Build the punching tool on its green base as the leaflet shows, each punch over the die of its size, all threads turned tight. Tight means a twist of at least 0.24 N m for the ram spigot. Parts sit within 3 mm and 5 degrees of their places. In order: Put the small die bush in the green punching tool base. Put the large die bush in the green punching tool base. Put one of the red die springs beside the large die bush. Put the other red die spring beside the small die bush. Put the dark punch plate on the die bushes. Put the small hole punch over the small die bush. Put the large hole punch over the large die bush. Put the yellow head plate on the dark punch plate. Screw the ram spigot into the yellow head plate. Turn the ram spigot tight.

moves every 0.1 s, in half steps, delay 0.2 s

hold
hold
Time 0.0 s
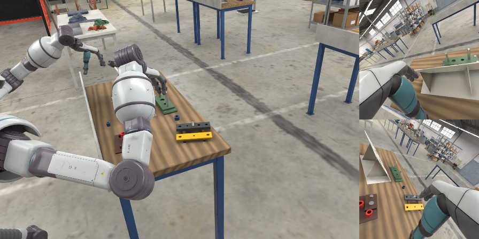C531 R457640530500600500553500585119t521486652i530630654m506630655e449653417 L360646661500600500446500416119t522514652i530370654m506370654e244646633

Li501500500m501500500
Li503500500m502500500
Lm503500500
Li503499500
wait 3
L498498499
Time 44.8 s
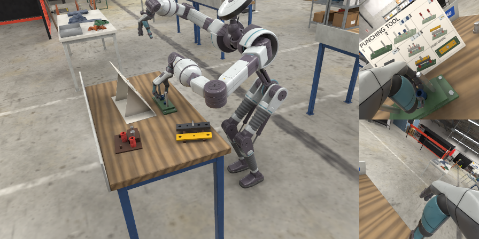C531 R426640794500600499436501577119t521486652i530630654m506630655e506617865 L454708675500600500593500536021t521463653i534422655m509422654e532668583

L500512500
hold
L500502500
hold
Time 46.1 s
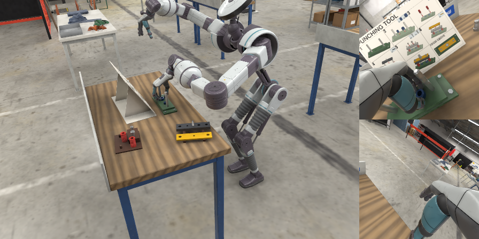C531 R426640794500600499436501577119t521486652i530630654m506630655e506617865 L454711675500600500593500536024t521465653i534420655m509421654e533669583

L501428496500498500500t500508500i500491500m500491500e489456499
L501408489500496500500i500491500m500491500e491450498
L504398476500496500500m500494500e500446492
L507402459499496498500t501502500e516446477
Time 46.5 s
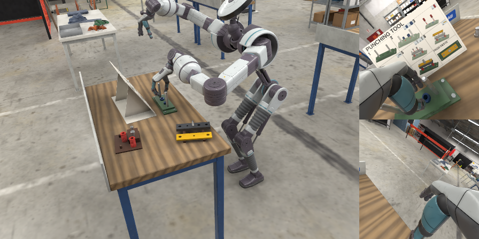C531 R426640794500600499436501577119t521486652i530630654m506630655e506617865 L454696674500600500593500537037t521471653i534413655m509414654e531661582

L510424433499496498500
L513450411500496500500
L513480397500496500500
L507500390500496500500e581498447
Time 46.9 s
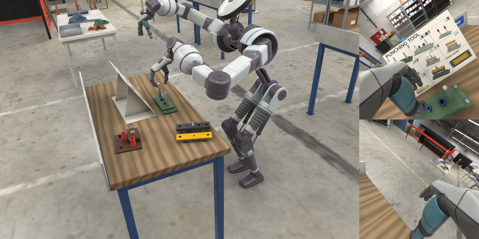C531 R426640794500600499436501577119t521486652i530630654m506630655e506617865 L456680661500600500592500539041t521473653i534411655m509411654e539653575

L495510391499496498500e575500454
L483510393500496500500e565502465
L469512396500496500500e553504473
L460514399500496500500e538506481
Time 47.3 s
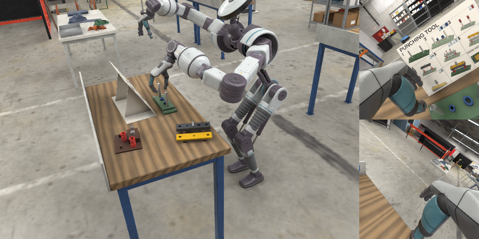C531 R426640794500600499436501577119t521486652i530630654m506630655e506617865 L455680637500600500591500542041t522473653i534411655m509411654e555653565

L452514403500496500500e524506489
L445512405e515504494
L440512409499496502500e504504499
L436512412499494502500e493504504
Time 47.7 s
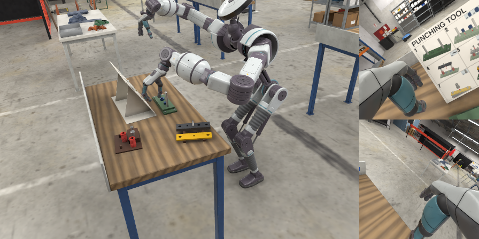C531 R426640794500600499436501577119t521486652i530630654m506630655e506617865 L443683614501600500590499544041t521473653i534411655m509411654e560654562

L433512415e487502506
L430512413499496502500
L431512415499496502500
L431512415499496502500
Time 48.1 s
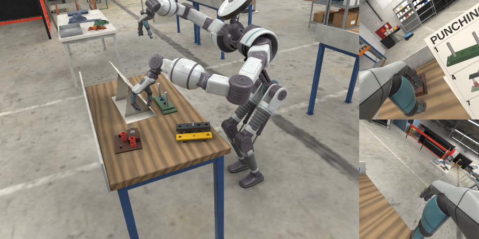C531 R426640794500600499436501577119t521486652i530630654m506630655e506617865 L428686595501600500588499547041t522473653i534411655m509411654e557655564

L431514415499496502500e464498518
L432520419499496502500e460498521
L438532426499496502500e463506523
L448546438499496502500
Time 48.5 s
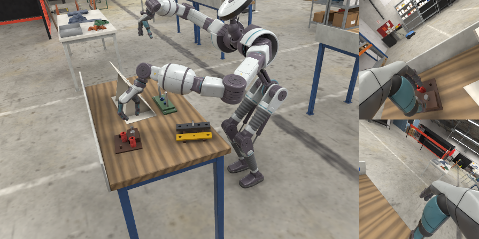C531 R426640794500600499436500577119t521486652i530630654m506630655e506617865 L414689577501600501587498550041t522473653i534411655m509411654e549655568

L467550462
L483544484
L495524497
hold
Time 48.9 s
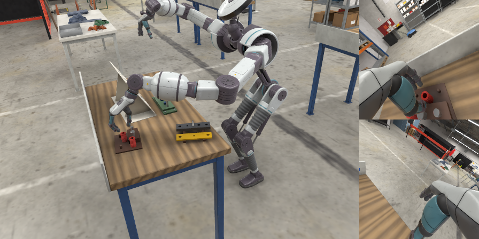C531 R426640794500600499436501577119t521486652i530630654m506630655e506617865 L407698569501600501586499551041t522473653i534411655m509411654e544658572

L501500502
hold
hold
hold
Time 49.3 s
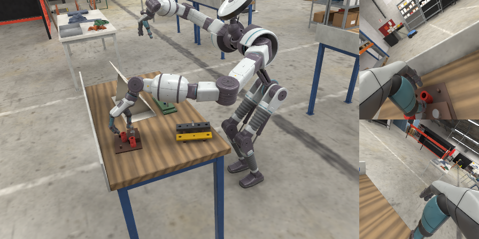C531 R426640794500600499436501577119t521486652i530630654m506630655e506617865 L407699569500600500586500551041t522473653i534411655m509411654e544659572

hold
L500500500
L500502500
L498516501500498500500
L499530502
L499536502
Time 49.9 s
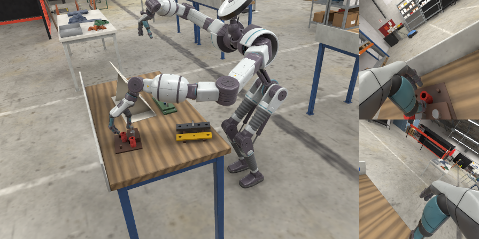C531 R426640794500600499436501577119t521486652i530630654m506630655e506617865 L407700569500600500586500552041t522473653i534411655m509411654e544659572

L500530500
L500518500
hold
L500500500
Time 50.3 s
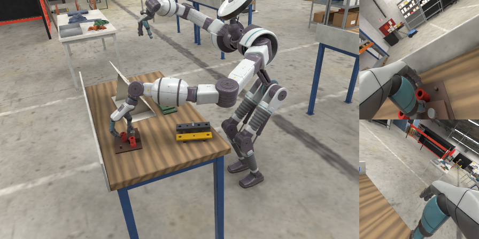C531 R426640794500600499436501577119t521486652i530630654m506630655e506617865 L407707570500600500586500552041t522473653i534411655m509411654e544662572

hold
Lt500498500i500502500m500501500
Lt500495500i500505500m500505500
hold
Lt500496500i500505500m500505500
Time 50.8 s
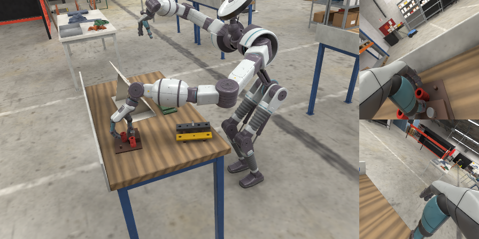C531 R426640794500600499436501577119t521486652i530630654m506630655e506617865 L407707570500600500586500552036t522470653i534414655m509414654e544662572

Lt500496500i500505500m500505500
Li500505500m500505500
Lt500497500i500505500m500505500
Lt500496500i500505500m500505500
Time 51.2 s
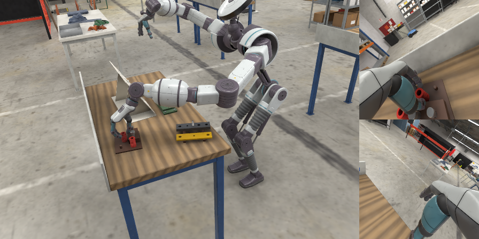C531 R426640794500600499436501577119t521486652i530630654m506630655e506617865 L407707570500600500586500552025t522466653i534420655m509420654e544662572

Lt500501500i499500500m500505500
Lt500497499i499502499m500501499
Lt500490497i499505498m500503498
Lt501486497i499506499m500503498
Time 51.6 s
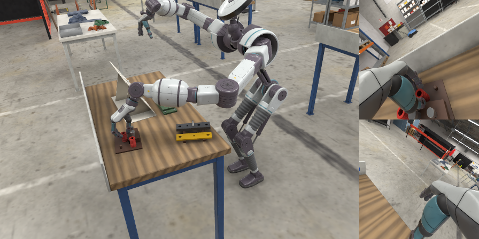C531 R426640794500600499436501577119t521486652i530630654m506630655e506617865 L407707570500600500586500552023t522466653i533421654m509423654e544662572

L500496500t501488497i499506499m500504498
L500482500m500505498
L500464500t501489497i499507498m500506498e503480497
L503448503t501488497e501472496
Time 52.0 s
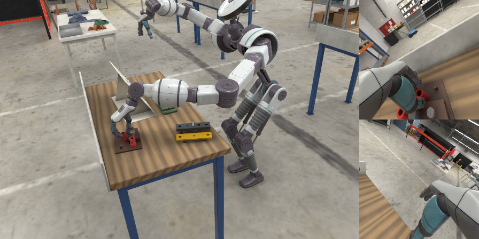C531 R426640794500600499436501577119t521486652i530630654m506630655e506617865 L407704570500600500586500552021t521463653i534422655m509422654e544662572

L507436510500502500500t501487497i499508498e503474495
L521430530500504500500t502485496i499508497m499507497e513472488
L535430551500504500500t502484496i499509497m499508497
L548444570500504500500
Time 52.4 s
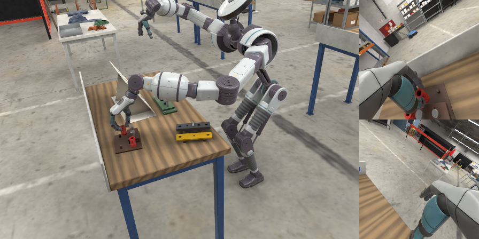C531 R426640794500600499436501577119t521486652i530630654m506630655e506617865 L409693572500600500586500550021t521463653i534422655m509422654e546656570

L556462582500504500500
L560476589e531494483
L560484589501504498500e525494487
L560486591501506498500e523494487
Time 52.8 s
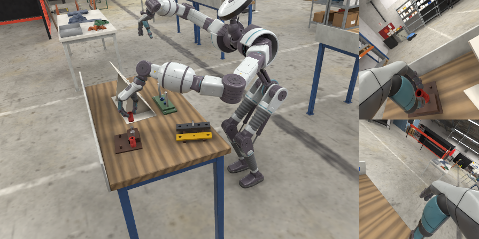C531 R426640794500600499436501577119t521486652i530630654m506630655e506617865 L423683591498600499588502548020t521463653i534422654m509423654e553654566

L562488591e514496492
L560486591501504498500e507496496
L557484592501504498500e500496500
L553484593501504498500e491494505
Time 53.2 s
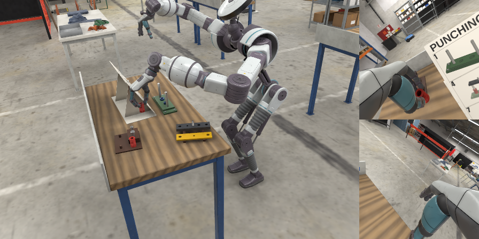C531 R426640794500600499436501577119t521486652i530630654m506630655e506617865 L434681608499600499589502546020t521463653i534422654m509423654e557653564

L548484597501504498500e485492506
L544484600501506498500e473492514
L539484603e464492518
L531484605501504498500e453492525
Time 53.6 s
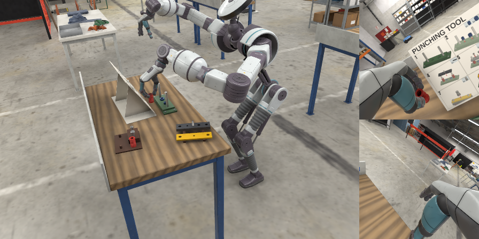C531 R426640794500600499436501577119t521486652i530630654m506630655e506617865 L447677631499600499591501542020t521463653i534422654m509423654e554652565

L524486608501504498500e446490529
L513486608501504498500
L505484609499504498500
L499484608500506500500
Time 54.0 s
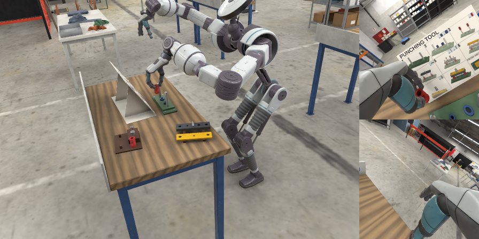C531 R426640794500600499436501577119t521486652i530630654m506630655e506617865 L452674654500600500592501540020t521463653i534422654m509423654e543650572

L495488609e425486560
L494492605501504498500e433462558
L494496597499504498500e442450553
L496508569e461472538
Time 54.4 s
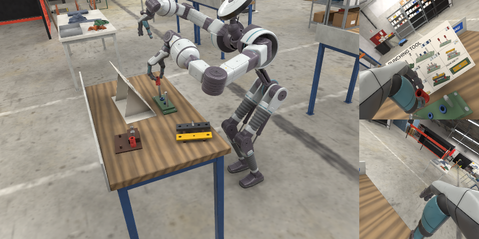C531 R426640794500600499436501577119t521486652i530630654m506630655e506617865 L451672674500600500593500537020t521463653i534422654m509423654e527646584

L499518540500502500500
L498512515
hold
L502498499502500501500
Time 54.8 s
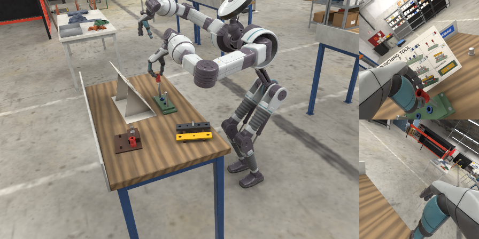C531 R426640794500600499436501577119t521486652i530630654m506630655e506617865 L450674685500600499593500536020t521463653i534422654m509423654e521643591

hold
hold
hold
hold
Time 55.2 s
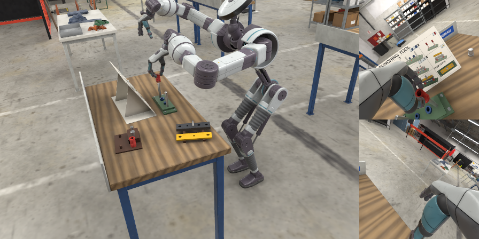C531 R426640794500600499436501577119t521486652i530630654m506630655e506617865 L451674685500600500593500536020t521463653i534422654m509423654e521643591

hold
L498512501
L497522503
L499526502
L500526500
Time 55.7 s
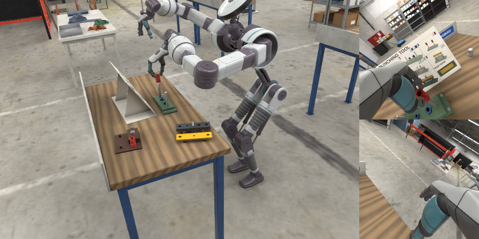C531 R426640794500600499436501577119t521486652i530630654m506630655e506617865 L450676685500600500593500536020t521463653i534422654m509423654e521645591

L500538500
L502552499e505524496
L501564498e505528496
L499568498e506536498
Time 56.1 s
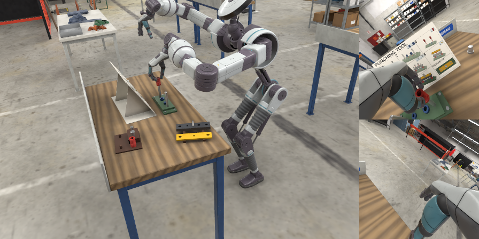C531 R426640794500600499436501577119t521486652i530630654m506630655e506617865 L450683685500600500593500536020t521463653i534422654m509423654e522649590

L500568500e506538498
L500560500e506530498
L502546499
L502526499
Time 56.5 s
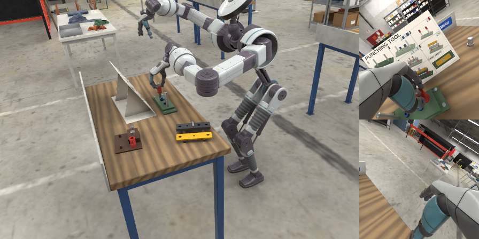C531 R426640794500600499436501577119t521486652i530630654m506630655e506617865 L450699685500600500593500536020t521463653i534422654m509423654e523657590

L500510500
L500504500
Lt503484495
hold
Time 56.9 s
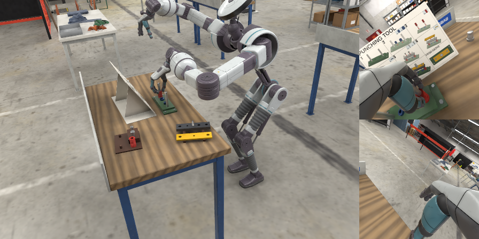C531 R426640794500600499436501577119t521486652i530630654m506630655e506617865 L450703685500600500593500536020t521463653i534422654m509423654e523659589

Lt502488497i499507498m500505498
Lt500496499i499502499m500502499
L500498500t499500500i500499500m500499500
Lt500501500
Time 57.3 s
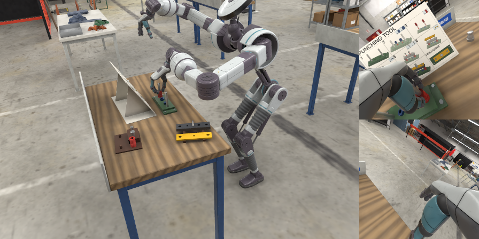C531 R426640794500600499436501577119t521486652i530630654m506630655e506617865 L450703685500600500593500536021t522464653i534422654m509423654e524659589

Li500499500m500499500
Lt500501500i500499500m500499500
L500496500t500501500i500499500m500499500
L500478500t500505500i500495500m500494500
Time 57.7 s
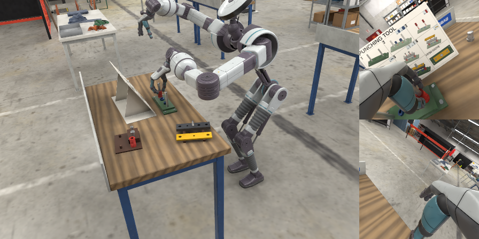C531 R426640794500600499436501577119t521486652i530630654m506630655e506617865 L450703685500600500593500536025t521466653i534420655m509421654e524659589

L500456500t500508500i500492500m500491500
L500426494t500506500e497456497
L501408481e504444491
L504410453e526450472
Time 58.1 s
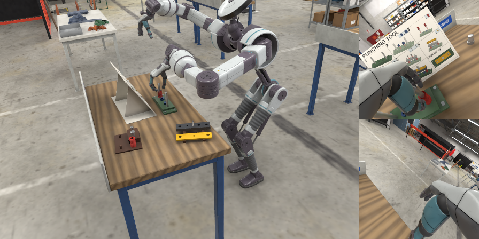C531 R426640794500600499436501577119t521486652i530630654m506630655e506617865 L450694685499600500593500536039t521472653i534413655m509413654e523654589

L504430426e543464459
L507462405i499499500e563482443
L508492392e576502437
L504506387e581508440
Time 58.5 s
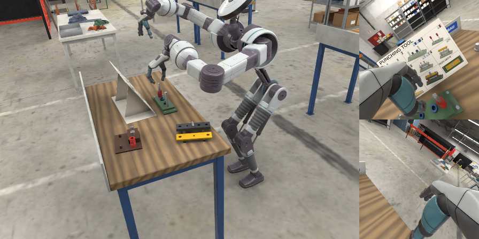C531 R426640794500600499436501577119t521486652i530630654m506630655e506617865 L451679667500600500593500536041t521473653i534412655m509412654e532646580

L502514387e582512444
L498516388e576512454
L492516390e572510459
L484516390e567508465
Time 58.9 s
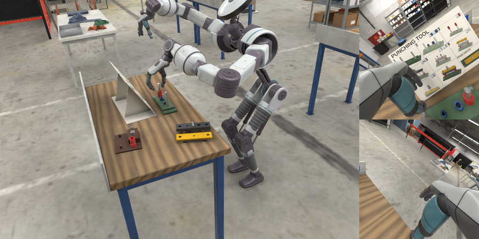C531 R426640794500600499436501577119t521486652i530630654m506630655e506617865 L451681643500600500593500536041t521473653i533411655m509412654e549648568

L480518389e555508474
L474516391e550508478
L473520393e543510482
L469514395e534506487
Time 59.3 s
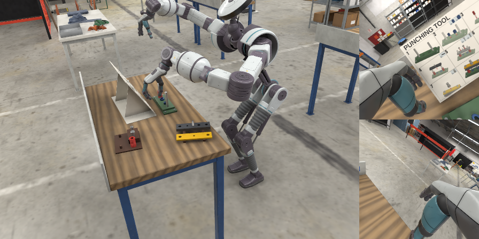C531 R426640794500600499436501577119t521486652i530630654m506630655e506617865 L446685619500600500593500536041t521473653i533411655m509412654e562650561

L464516394e523506492
L461516397e512508497
L461518397e506508498
L461518397e500506500
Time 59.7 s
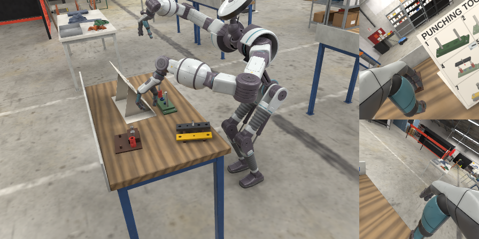C531 R426640794500600499436501577119t521486652i530630654m506630655e506617865 L439688599500600500593500536041t521473653i533411655m509412654e567651559

L459516395498500501500e494502502
L459514397
L460516399
L459520403
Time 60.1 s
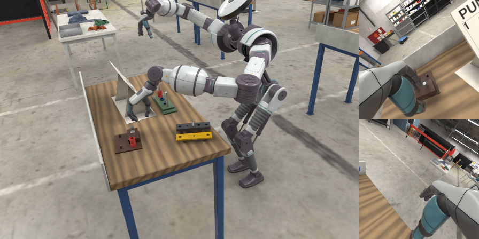C531 R426640794500600499436501577119t521486652i530630654m506630655e506618865 L430691577501600500593499535041t521473653i533411655m509412654e565652560

L463526411
L474530435
L484528465
L492518488
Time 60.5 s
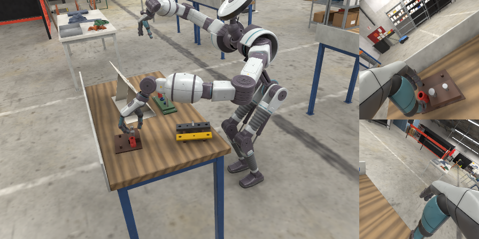C531 R426640794500600499436501577119t521486652i530630654m506630655e506617865 L422697558501600500593499536041t521473653i533411655m509411654e561655562

hold
hold
hold
hold
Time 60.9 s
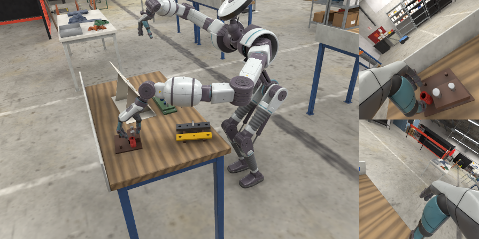C531 R426640794500600499436501577119t521486652i530630654m506630655e506617865 L421699556500600500593500536041t521473653i533411655m509411654e560656562

L500516500501500502500e506502498
L500532500e506506498
L500538500
L500534500
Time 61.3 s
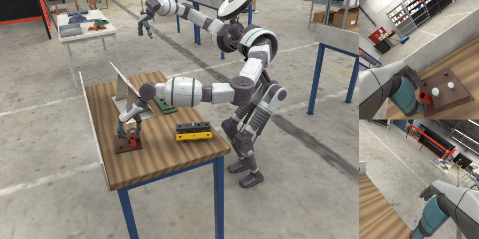C531 R426640794500600499436501577119t521486652i530630654m506630655e506617865 L421703557499600500593501536041t521473653i533411655m509411654e561656562

L500520500
hold
hold
hold
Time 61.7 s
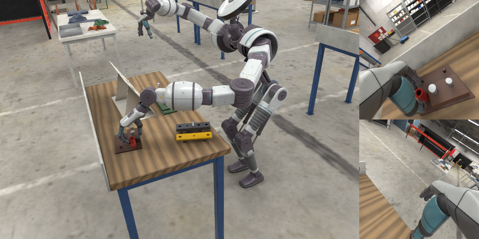C531 R426640794500600499436501577119t521486652i530630654m506630655e506617865 L421707556499600500593501536041t521473653i533411655m509411654e561658562

hold
Lt500497500i500503500m500503500
Lt500495500i500505500m500505500
hold
Lt500496500i500505500m500505500
Lt500497500i500505500m500505500
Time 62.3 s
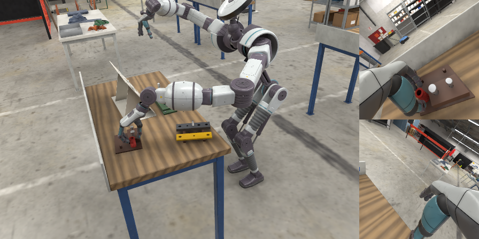C531 R426640794500600499436501577119t521486652i530630654m506630655e506617865 L421707556499600500593501536035t521470653i533414655m509415654e561658562

Lt500497500i500505500m500505500
Lt500497500i500505500m500505500
Lt500497500i500505500m500505500
Lt500501500i501500500m500505500
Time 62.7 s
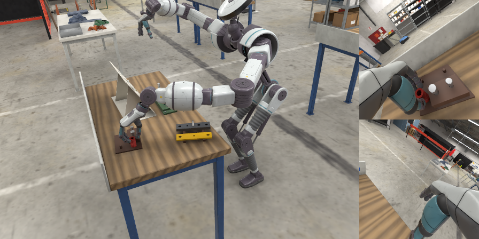C531 R426640794500600499436501577119t521486652i530630654m506630655e506617865 L421706556499600500593501536025t521466653i533420655m509421654e561658562

Lt500495499i500503499m500502499
Lt501487497i499505498m500504498
hold
L500490500m500504498
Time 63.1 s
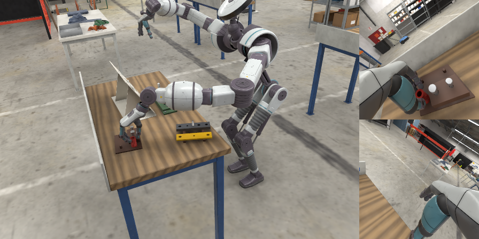C531 R426640794500600499436501577119t521486652i530630654m506630655e506617865 L421706556499600500593501536022t521465653i534422654m509423655e561658562

L500474500t501488497i499507498m500506497
L501456502t501487497
L502442506
L508432521t501485496i499508498m499507497
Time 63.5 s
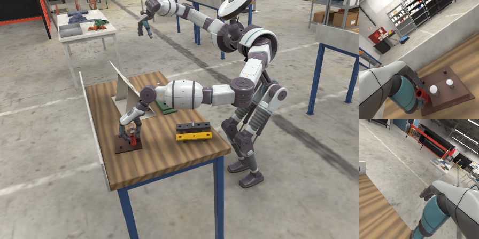C531 R426640794500600499436501577119t521486652i530630654m506630655e506617865 L421702557499600500593501536021t521464653i534422654m509423654e561657562

L518426543t501483495i499509498m499508497e512466492
L529434567
L538450585
L541468595
